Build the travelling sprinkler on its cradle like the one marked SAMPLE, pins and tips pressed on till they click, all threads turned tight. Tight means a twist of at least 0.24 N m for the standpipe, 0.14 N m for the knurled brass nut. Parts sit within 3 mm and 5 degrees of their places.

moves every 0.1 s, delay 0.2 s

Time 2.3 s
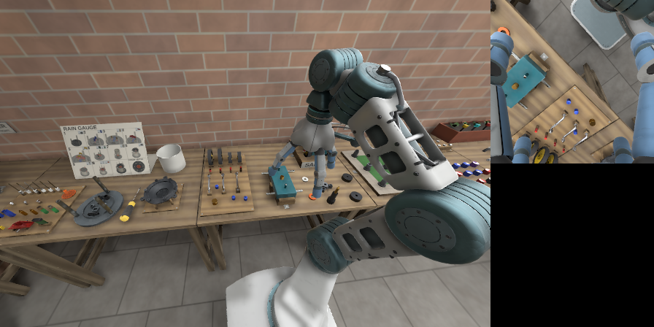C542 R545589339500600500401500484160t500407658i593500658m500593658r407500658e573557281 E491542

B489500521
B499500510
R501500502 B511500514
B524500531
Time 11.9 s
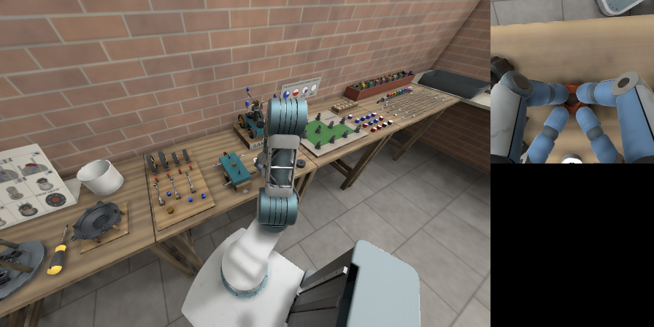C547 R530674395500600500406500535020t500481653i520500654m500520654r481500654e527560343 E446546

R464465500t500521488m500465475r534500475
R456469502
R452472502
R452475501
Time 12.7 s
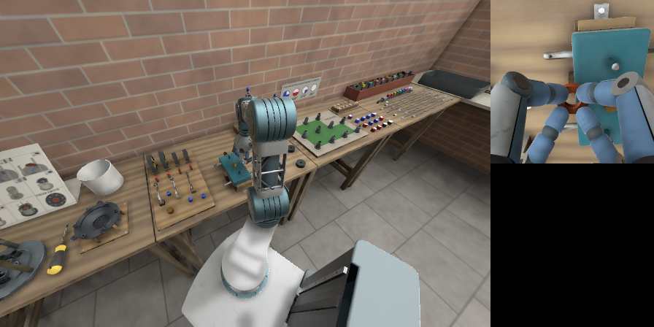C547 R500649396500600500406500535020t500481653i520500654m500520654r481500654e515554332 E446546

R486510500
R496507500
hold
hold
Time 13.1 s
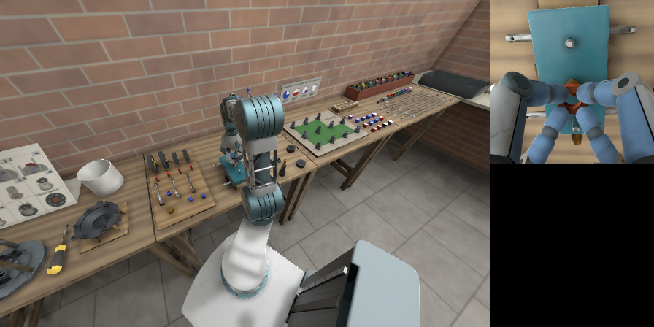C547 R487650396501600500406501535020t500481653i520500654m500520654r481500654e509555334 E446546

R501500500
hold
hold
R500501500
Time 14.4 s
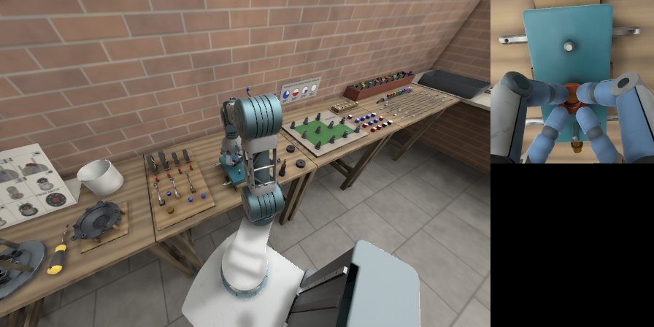C547 R487653397500600500406500535020t500481653i520500654m500520654r481500654e509555336 E446546

R500510501
R500510501
R500510501
R500510501
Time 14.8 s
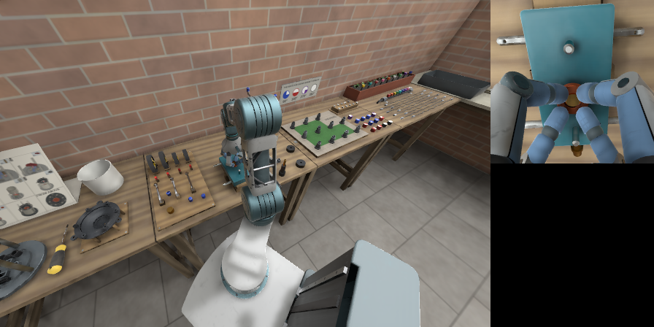C546 R487655397500600500406500535020t500481653i520500654m500520654r481500654e509556337 E446546

R500510501
R500509501
hold
R500500501 B500500500
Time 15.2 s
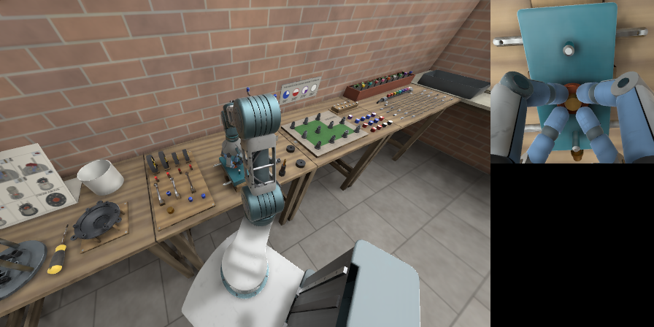C546 R487657397500600500406500535020t500481653i520500654m500520654r481500654e508556338 E446546

hold
hold
hold
hold
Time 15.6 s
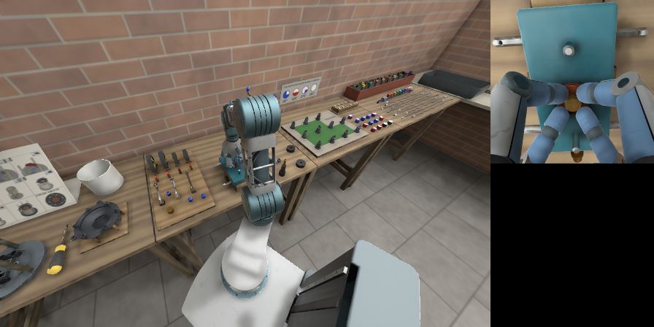C547 R487657396500600500406500535020t500481653i520500654m500520654r481500654e508556338 E446546

hold
R500501501
R500502501
R500504501
R500506501
R500507501
R500507502500499500500
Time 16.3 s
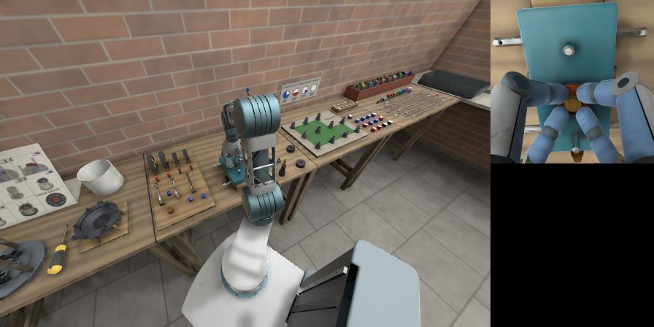C546 R487657397500600500406500535020t500481653i520500654m500520654r481500654e508556338 E446546

R500501501500500500500
hold
hold
hold
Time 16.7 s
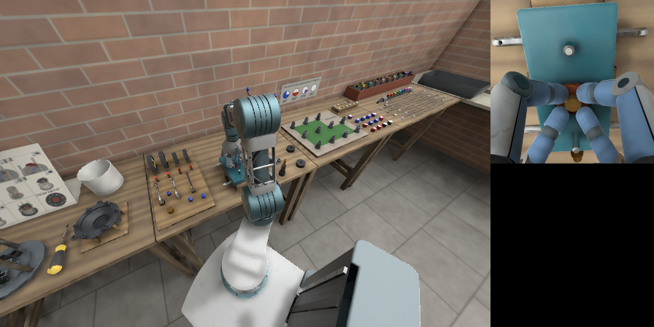C547 R487657396500600500406500535020t500481653i520500654m500520654r481500654e508556338 E446546

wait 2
R500499501
R500497501
R500495501
R500493501
hold
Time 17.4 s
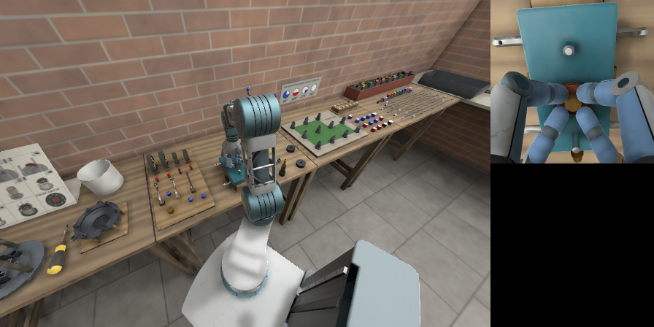C547 R487657396500600500406500535020t500481653i520500654m500520654r481500654e509556337 E446546

Ri468500478m500468478r531500478
hold
hold
R500495501
R499493501
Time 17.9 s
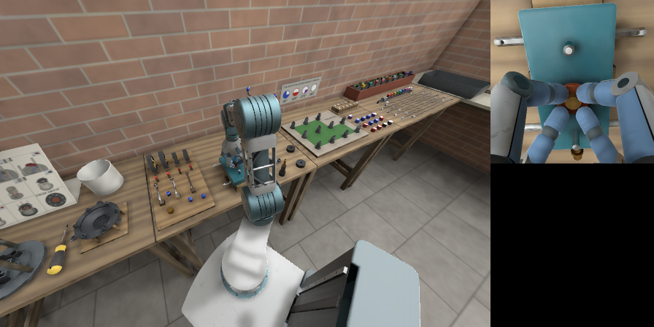C547 R487656396500600500406500535020t500481653i520500654m500520654r481500654e509556337 E446546

R499491501501499500500
hold
R499496502
R499500502
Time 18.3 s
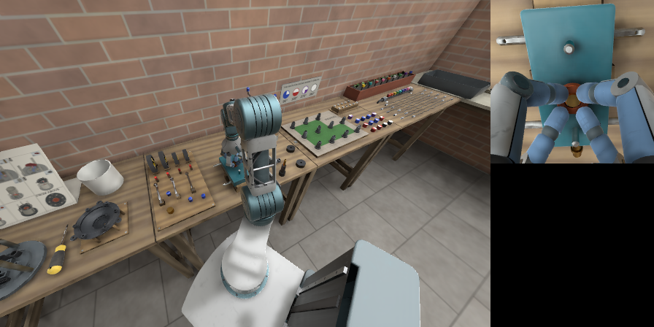C547 R487655396500600500406500534020t500481653i520500654m500520654r481500654e509555336 E446546

R499502502
R499505502
R499507502
R499509502
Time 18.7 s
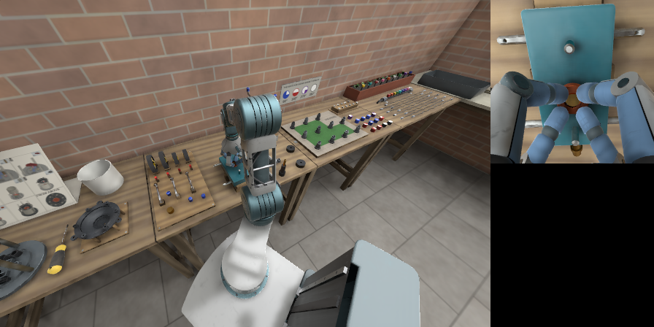C546 R487655397500600500406500534020t500481653i520500654m500520654r481500654e509555337 E446546

R499511501
R499511501
R499510501
R499509501
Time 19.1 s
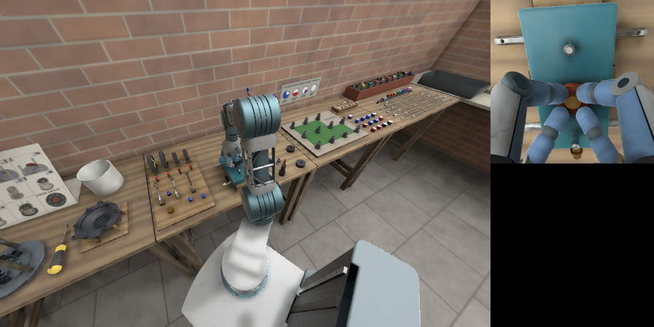C546 R487657397500600500406500534020t500481653i520500654m500520654r481500654e508556338 E446546

R500501501
hold
hold
hold
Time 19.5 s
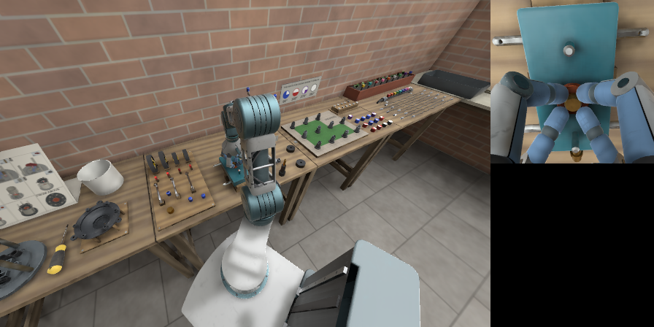C547 R487657396500600500406500534020t500481653i520500654m500520654r481500654e508556338 E446546

hold
R499501501
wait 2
R499503502
R499505502
R499506502500501499500
R499507502
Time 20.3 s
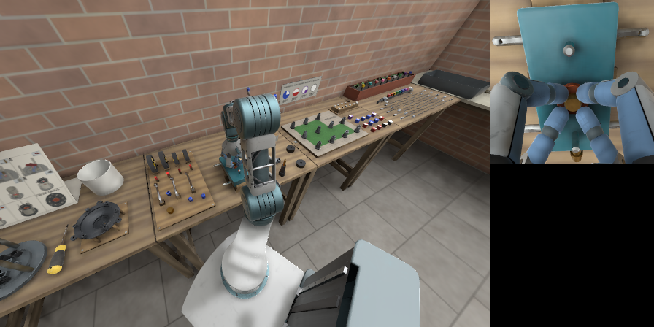C547 R487657397500600500406500534020t500481653i520500654m500520654r481500654e508556338 E446546

hold
R500501501500500500500
hold
hold
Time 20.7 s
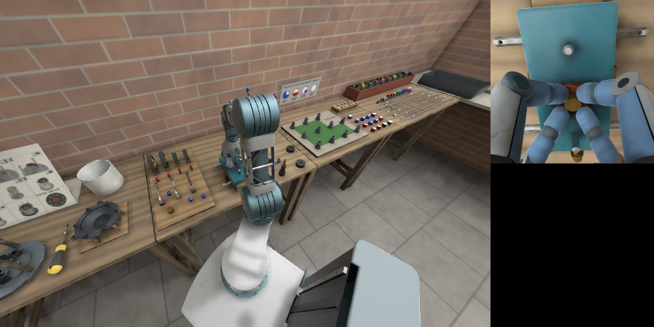C546 R487657397500600500406500535020t500481653i520500654m500520654r481500654e508556339 E446546

hold
hold
hold
R499500501
R499499501
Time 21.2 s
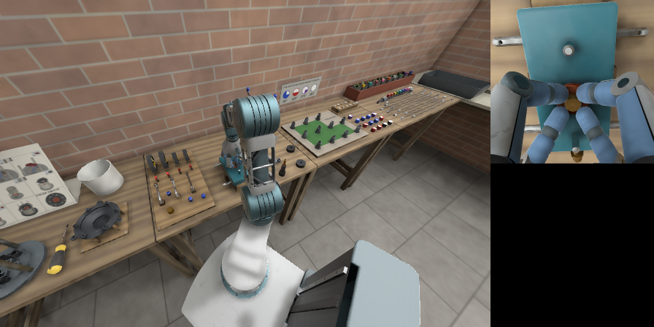C547 R487657396500600500406500535020t500481653i520500654m500520654r481500654e508556338 E446546

R499497501
R499495501
R499493501
hold
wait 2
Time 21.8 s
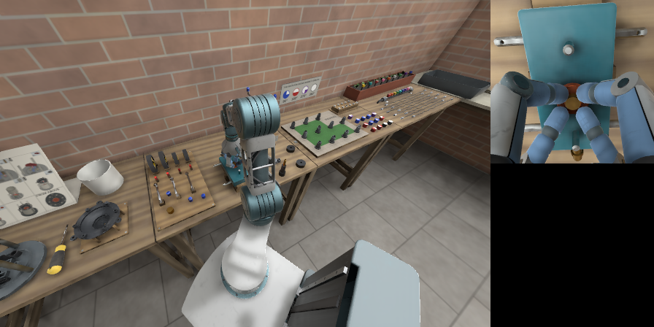C547 R487656396500600500406501535020t500481653i520500654m500520654r481500654e508556337 E446546

R499498501
R499499501
R499501501
R499503501
R499504501
R499505501
hold
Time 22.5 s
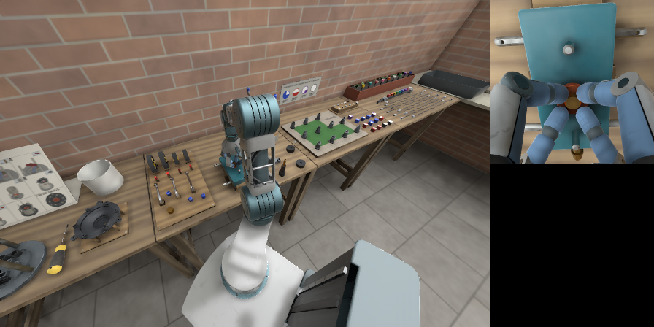C546 R487657397500600500406500535020t500481653i520500654m500520654r481500654e508556338 E446546

R499506501
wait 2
R499503501t500518489
R499501501t500511494i477500486m500477486r522500486
Rt500497501i497500498m500497498r502500498
Rt500486504i513500503m500513503r486500503
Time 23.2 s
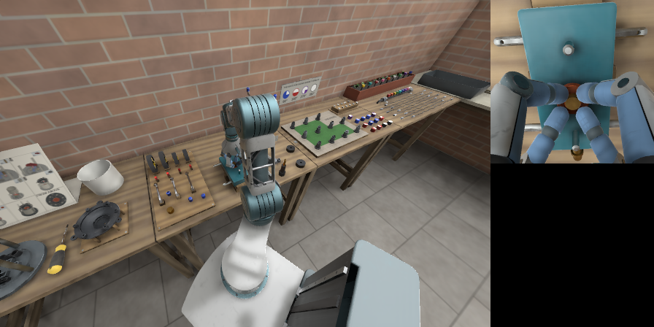C547 R487657397500600500406500535020t500481653i520500654m500520654r481500654e508556338 E446546

Rt500484505i516500504m500516504r483500504
Rt500483504i518500504m500517504
R500500500t500494501m500508502r492500502
Rt500499500i503500500m500502500r498500500
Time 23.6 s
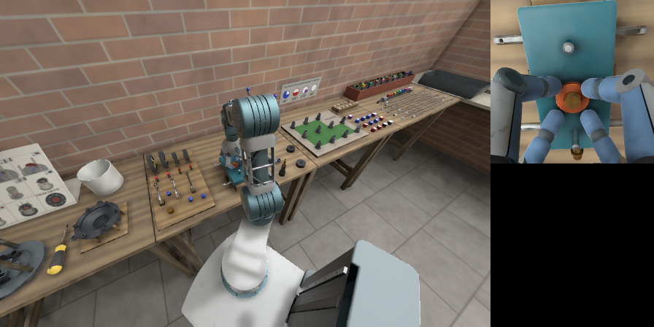C547 R487657397500600500406500535044t500468657i530500657m500531657r469500657e508556338 E446546

Rt500502500i498500500
Rt500502500
Rt500506500i494500500m500494500r506500500
R500498499t500505500i496500500m500497500r503500500
R500496499t500511496i484500494m500484494r515500495
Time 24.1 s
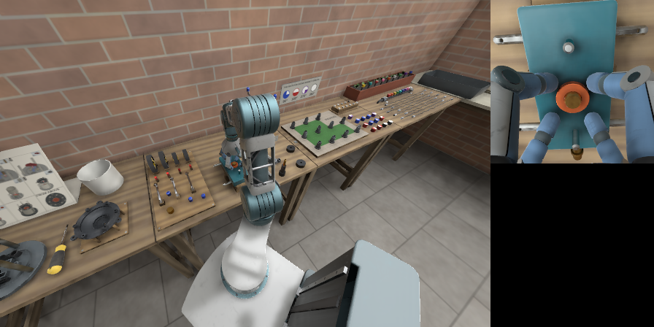C547 R487657397500600500406500535050t500465658i535500658m500535657r465500657e508556338 E446546

R500495499t500505500i495500500m500495500r504500500
R500496499t500504501i496500501m500497501r503500501
R500497499t500501502i500500503m500501503r500500503
R500499500t500502500i498500501m500498501r502500501
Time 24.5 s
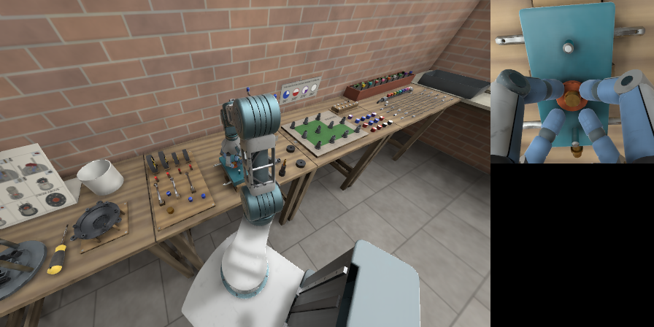C547 R487655396500600500406500535031t500474656i525500656m500525656r475500656e508555337 E446546

Rt500513494i482500492m500482492r518500492
Rt500502499i497500499m500498499r502500499
R500501500t500498501i502500501m500502501r499500501
R500503500t500494503
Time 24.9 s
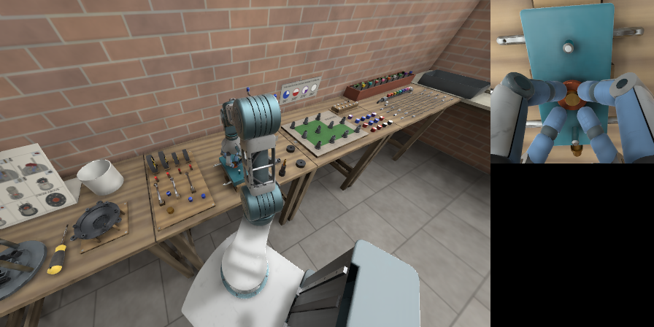C547 R487655396500600500406500535017t500481655i518500655m500518655r482500655e508555336 E446546

R500504500m500504502r496500502
R500504500
R500503499
R500503499
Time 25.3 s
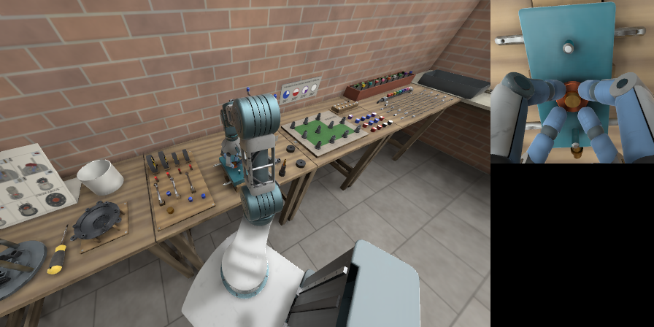C547 R487656396500600500406500535028t500477657i523500657m500523657r477500657e508556337 E446546

R500503500
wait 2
R500504500
hold
R500505500i502500501r499500501
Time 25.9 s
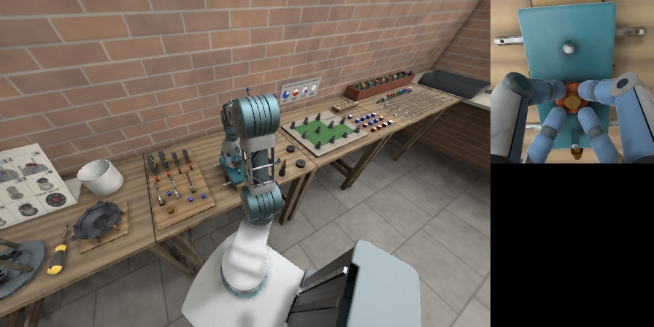C547 R487656396500600500406500535027t500477657i523500657m500523657r477500657e508556337 E446546

R500506500m500501501
R500506500
R500506500
R500506500
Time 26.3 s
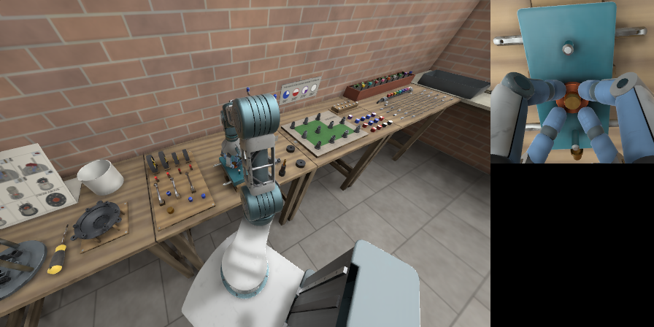C547 R487657397500600500406500535027t500477657i523500657m500523657r477500657e508556338 E446546

R500506500500499500500i502500501
Rr498500501
R500505500500500500500t500499501
R500504500t500493500i509500501m500507500r492500500
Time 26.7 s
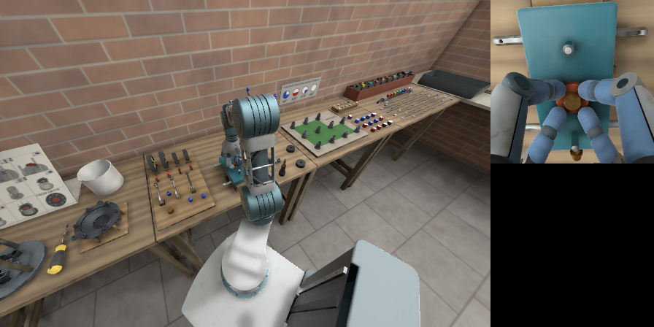C547 R487657397500600500406500534027t500477657i523500657m500523657r477500657e508556338 E446546

R500499500t500490500i511500501m500510500r490500500
R500491500t500490500i512500501m500510500r490500500
R505476500500499500500t500497500i505500500m500505500r497500500
R513468500500496500500t500501500i499500500m500499500r501500500
R528471500500492500500m500498500
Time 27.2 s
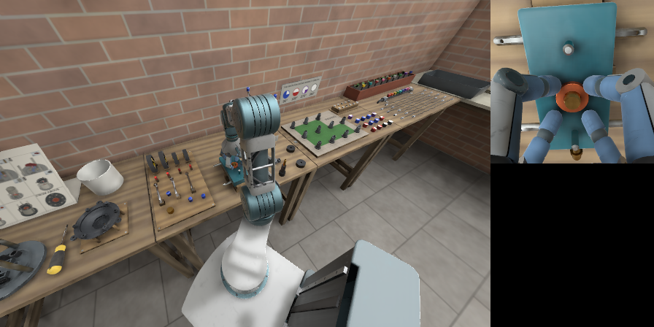C547 R487656396500600500406500535044t500468657i532500658m500531658r468500658e508555336 E446546

R541478500500489500500t500502500m500498500
R549485500500487500500
R550490500500486500500
R550494500500486500500
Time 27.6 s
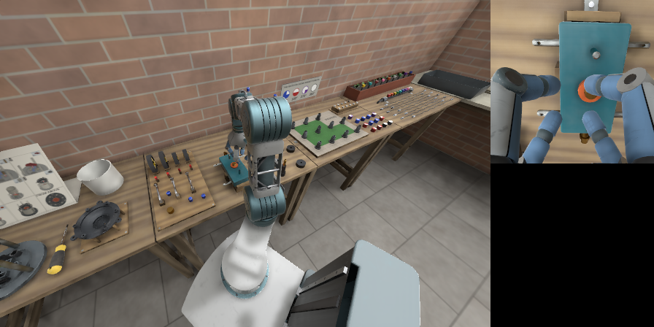C547 R498644396500600501403500524043t500469657i532500658m500531658r469500658e515554330 E446546

R551496500500486500500
R551497500500486499500
R551499500500486499500
R551500501500486499500
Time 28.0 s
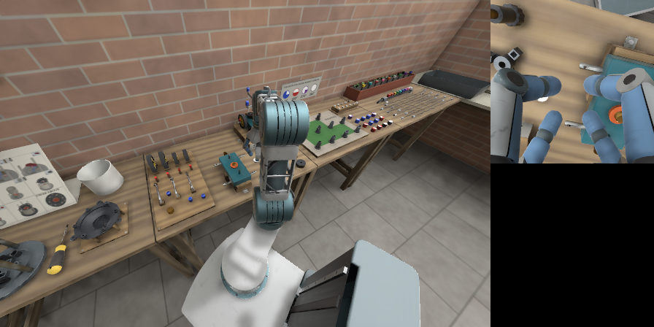C547 R520640396499600501400499504042t500470657i531500658m500531657r469500658e523554327 E446546

R550503500500486500500
R544510500500486500500
R537516500500488499500
R523517501500492499500
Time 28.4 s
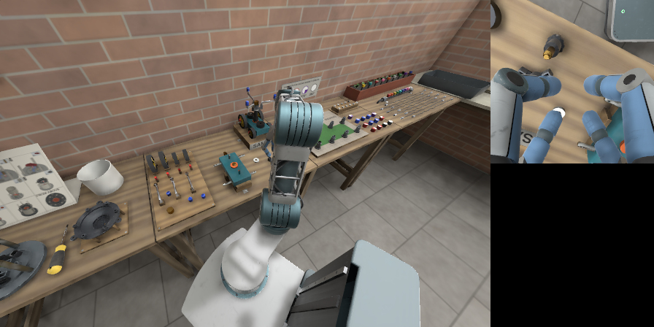C547 R542641397499600500402499483042t500470657i531500658m500531657r469500658e531555328 E446546

R510514501
R503508500
hold
hold
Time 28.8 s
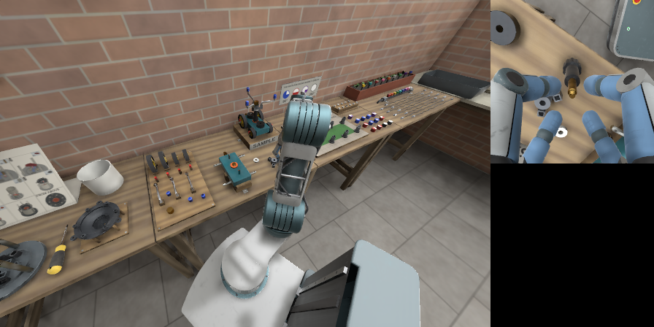C547 R552647397500600500404500470042t500470657i531500658m500531657r469500658e536557331 E446546

hold
R500504500
R500509499
R500516499
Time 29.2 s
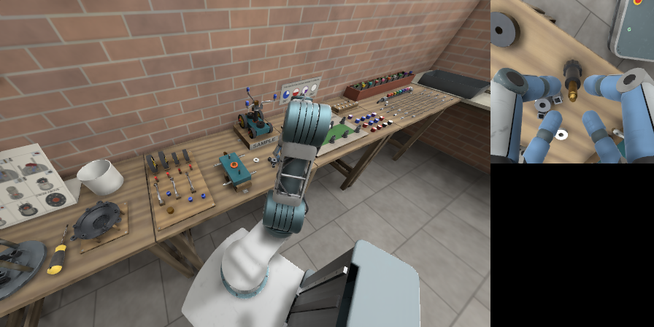C547 R553648397500600500404500471042t500470657i531500658m500531657r469500658e536557331 E446546

R500522499
R500525500
R500523500e506505507
R499518500
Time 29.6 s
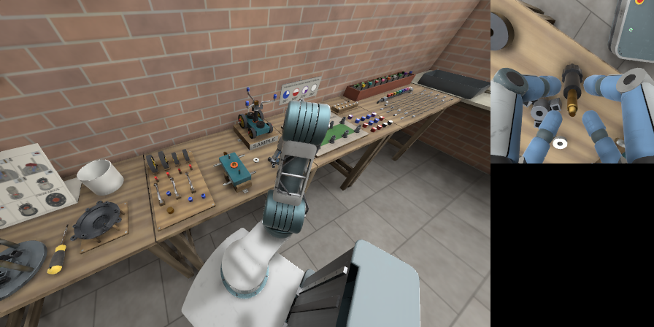C547 R553656397500600500404500471042t500470657i531500658m500531657r469500658e537558334 E446546

R500511499
R500505500
R500502500
hold
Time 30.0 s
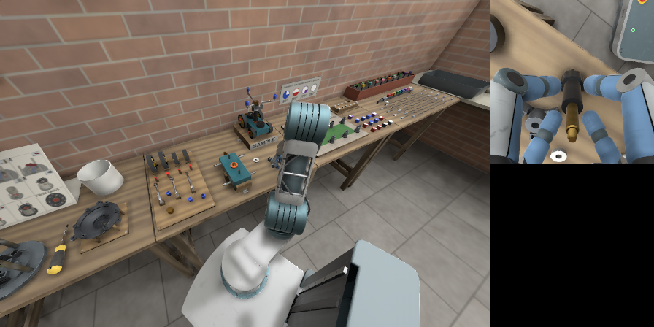C547 R553662397500600500404500471042t500470657i531500658m500531657r469500658e539560336 E446546

hold
Rt500506500i493500500m500494500r506500500
Rt500512500i487500500m500488500r512500500
Rt500512500i487500500m500488500r513500500
Rt500504499i493500498m500494498r506500498
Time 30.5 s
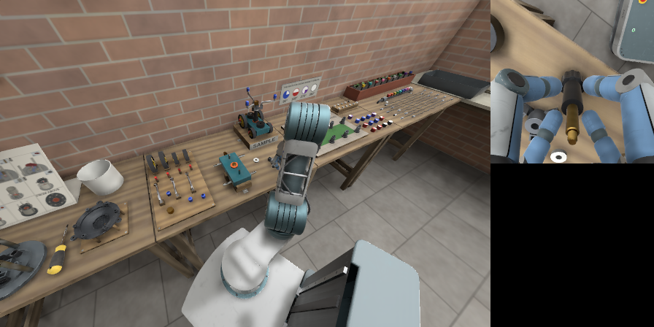C547 R553663397500600500404500471037t500473657i528500658m500528658r472500658e539560337 E446546

Rt500514492i477500487m500478488r522500488
Rt500522486i465500476m500466477r533500477
Rt500526483i460500470m500461471r538500471
Rt500527482i459500467m500459468r540500468
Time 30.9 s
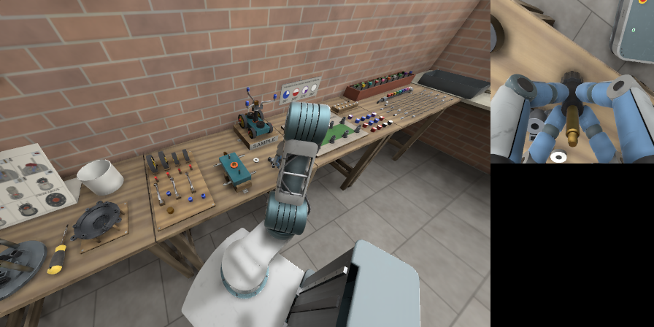C547 R553663397500600500404500471018t500482656i519500657m500519656r481500656e539560337 E446546

Rt500527482i458500466r541500468
Rm500459467
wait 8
R500493500
R498485500500499500500
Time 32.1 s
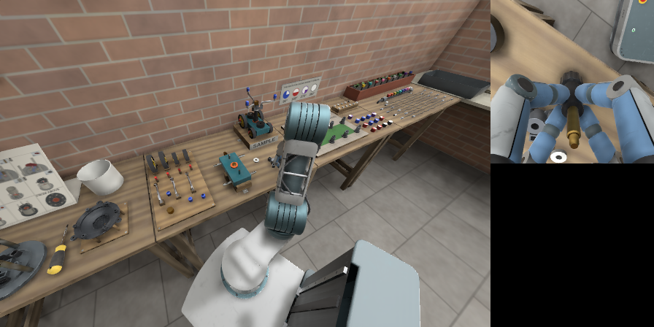C547 R553663397500600500404500471016t500483655i518500656m500518656r482500656e539560337 E446546

R490474499500496500500
R480467500500493500500t500528481i456500463m500457464r542500465
R468467500500488500500t500530479i454500460m500455461r544500462
R459472500500484500500
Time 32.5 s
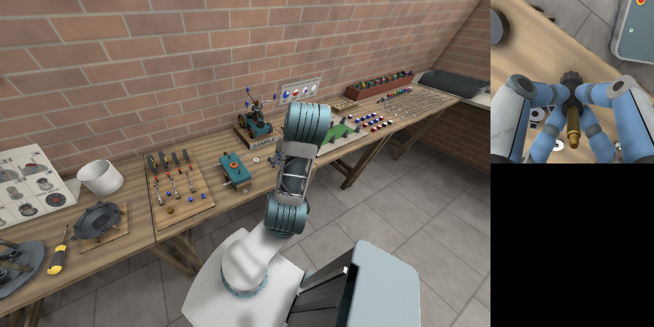C547 R550655396500600500406500467016t500483655i518500656m500518656r482500656e537558334 E446546

R454477500500483500500i454500459
R453481499500483500500
R453483499499482500500
R452484500499481500500
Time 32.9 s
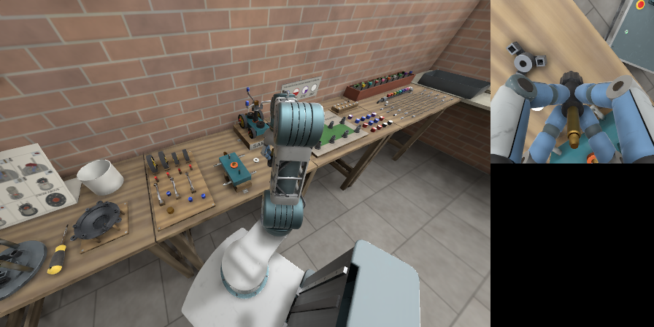C547 R533643396500600501415501447016t500483655i518500656m500518656r482500656e531555328 E446546

R452485501500481500500
R452486500500482500500
R451488499500482501500
R451491500500482501500
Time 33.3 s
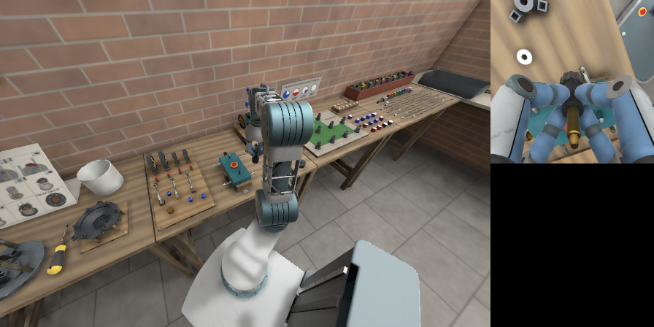C547 R512637396501600501433501426016t500483655i518500656m500518656r482500656e524554327 E446546

R455499500499482500500
R461507500499484500500
R474511501500490500500
R487512500500495501500
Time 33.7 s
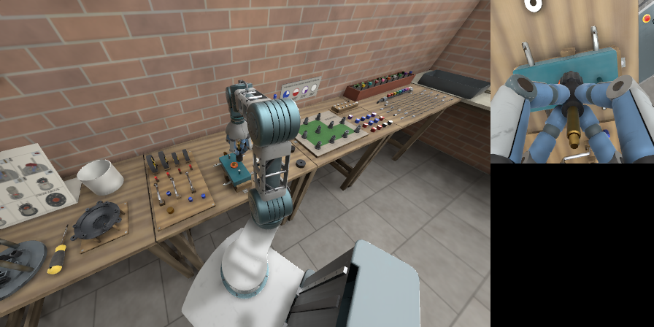C547 R492635396501600500455500411016t500483655i518500656m500518656r482500656e517554329 E446546

R496507500
hold
R501500500
hold
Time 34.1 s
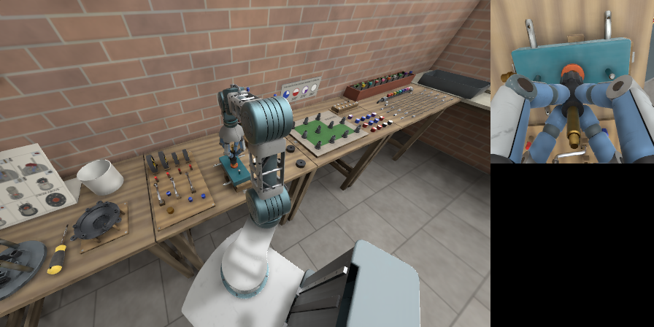C547 R487638396500600500462500408016t500483655i518500656m500518656r482500656e514555332 E446546

hold
hold
R500501499
R500503499
R501505498
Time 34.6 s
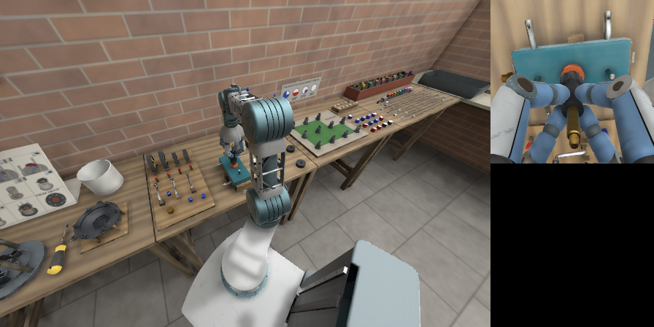C547 R487639396500600500461500408016t500483655i518500656m500518656r482500656e514555332 E446546

R501505499
R500504500t500530480i454499459m500455460r544499462
R500504500
R500503499
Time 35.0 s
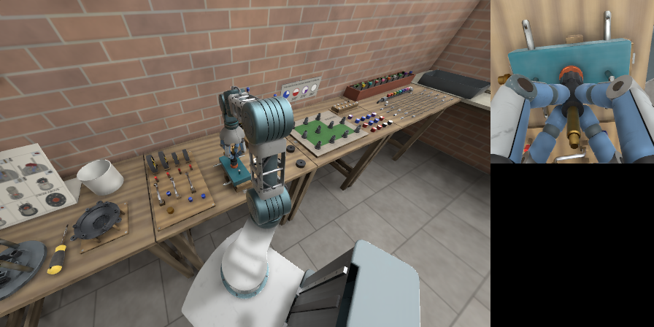C547 R487641396500600500461500408016t500483655i518500656m500518656r482500656e514555332 E446546

R500501499
R500500499
hold
hold
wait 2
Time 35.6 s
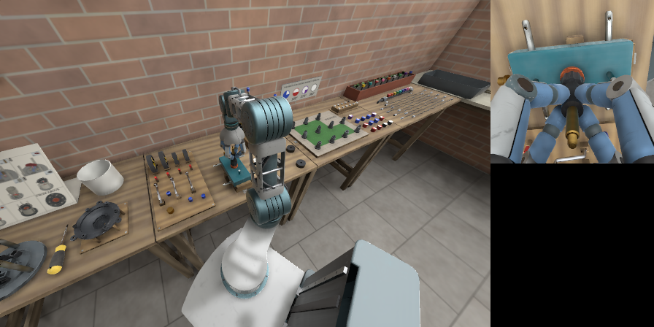C547 R487641396500600500461500408016t500483655i518500656m500518656r482500656e514555332 E446546

hold
R500500499501524500500
R500500499501548500500
R500500499500559500500
R500500499500559500500
R500500499500559500500
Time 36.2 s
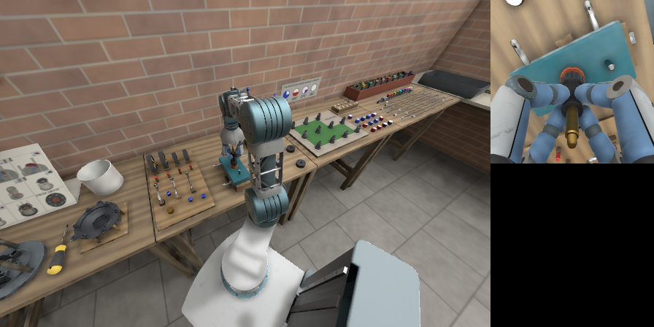C547 R487641396500600500425500434016t500483655i518500656m500518656r482500656e513555331 E446546

R500500499500559500500
R500500499500559500500
R500500499500560500500
R500500499500560500500e495499498
